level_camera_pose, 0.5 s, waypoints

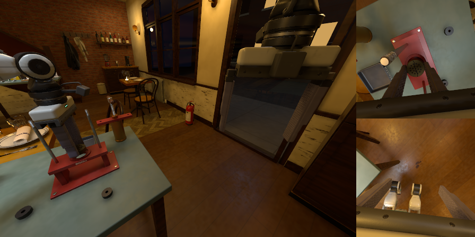R 178 151 235, 0 100 0, 96 0 -29, 128. L -350 279 316, 0 100 0, 37 0 -93, 47. Base. Head 17 27. Camera 394, 0 46 89, 100 0 0
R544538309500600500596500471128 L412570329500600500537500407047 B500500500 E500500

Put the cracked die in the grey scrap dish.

L398567346500600500537500407037
